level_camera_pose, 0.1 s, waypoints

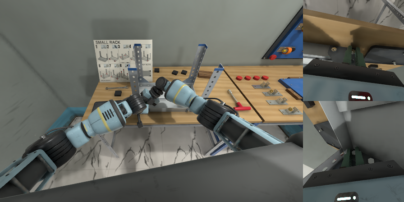R -74 553 432, -68 69 -24, 71 70 0, 12. L -79 554 398, -7 89 44, -100 -8 0, 12. Base. Head -10 49. Camera 577, 0 75 66, 100 0 0
R482638358432569476571570500012 L480638349493589544400492500012 B500500500 E500500

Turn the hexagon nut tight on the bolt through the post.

R481638358432570476572569499000 L481639349455578544414449501000 B501500500 E499500
